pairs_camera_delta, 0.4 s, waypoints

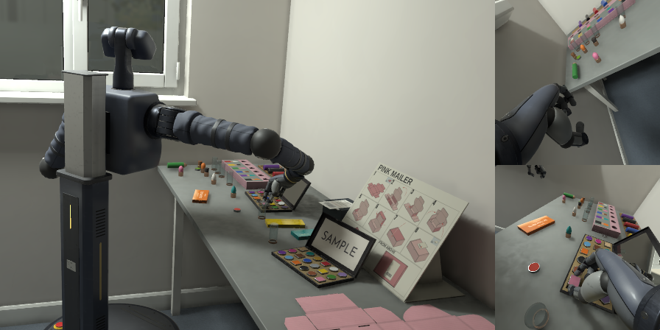R 69 137 2038, -45 88 13, -26 -27 93, 11, tips 16 28 125, 15 64 125, 6 44 70, -10 41 62, -21 39 56. L -517 -41 2404, -6 95 29, -82 12 -55, 22, tips 16 -21 106, 17 -72 108, 6 -43 74, -9 -40 66, -21 -39 59. Base. Camera 659, 6 -97 -24

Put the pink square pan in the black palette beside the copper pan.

R: position x=+0 y=+2 z=-1 grip=-11 thumb thumb_x=+0 thumb_y=+4 thumb_z=-1 index index_x=+0 index_y=-4 index_z=+0 middle middle_x=+0 middle_y=+0 middle_z=+0 ring ring_x=+0 ring_y=-1 ring_z=+1 little little_x=+1 little_y=+0 little_z=+1 | L: position x=+0 y=+0 z=+0 thumb thumb_x=+0 thumb_y=+0 thumb_z=+0 index index_x=+0 index_y=+0 index_z=+0 middle middle_x=+0 middle_y=+0 middle_z=+0 ring ring_x=+0 ring_y=+0 ring_z=+0 little little_x=-1 little_y=+0 little_z=-1 | base forward=+0 left=+0 turn_left=+0.0
